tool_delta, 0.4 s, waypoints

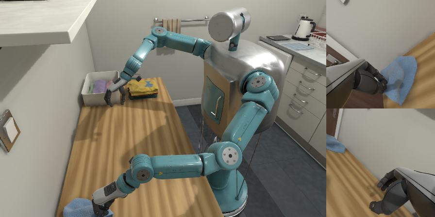R -245 578 899, -2 99 -17, -92 -9 -39, 42, tips 15 18 124, 21 75 125, 4 76 125. L -201 675 373, -19 98 -8, 91 21 37, 0, tips 15 -45 124, 22 -55 127, 5 -38 120. Base. Camera 772, 0 56 83, 100 0 0

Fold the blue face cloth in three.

R494474493502514501500t500500500i500500500m500500500 L527513430498502503500t505463477i496531483m501504497 B500500500
